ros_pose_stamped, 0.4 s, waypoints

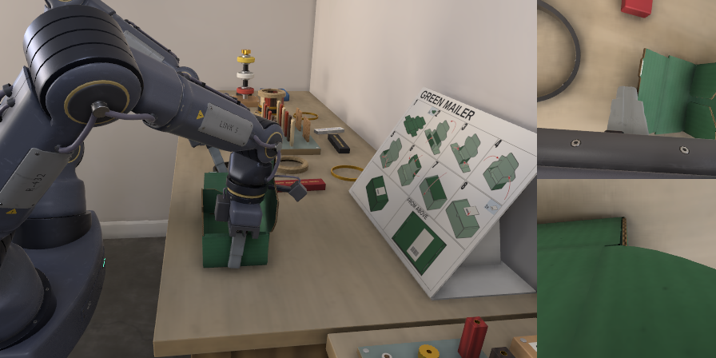R 434 -101 16, -14 0 -99, -1 -100 0, 9. L 435 230 51, 37 -28 -89, 7 -94 32, 0. Base. Camera 372 -760 445, 16 91 -39, 99 -16 4
right_pose: {position: {x: 0.4342, y: -0.1012, z: 0.0159}, orientation: {x: 0.998, y: -0.004, z: -0.070, w: 0.000}}
right_gripper: {position: 0.0094}
left_pose: {position: {x: 0.4348, y: 0.2299, z: 0.0511}, orientation: {x: 0.969, y: 0.063, z: 0.182, w: 0.155}}
left_gripper: {position: 0.0000}
base: {forward: 0.0000, left: 0.0000, turn_left: 0.000}

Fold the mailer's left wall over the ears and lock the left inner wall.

right_pose: {position: {x: 0.4327, y: -0.1011, z: 0.0075}, orientation: {x: 0.997, y: 0.000, z: -0.079, w: 0.002}}
right_gripper: {position: 0.0082}
left_pose: {position: {x: 0.4359, y: 0.2054, z: 0.0854}, orientation: {x: 0.972, y: 0.049, z: 0.111, w: 0.203}}
left_gripper: {position: 0.0005}
base: {forward: -0.0001, left: 0.0001, turn_left: 0.000}
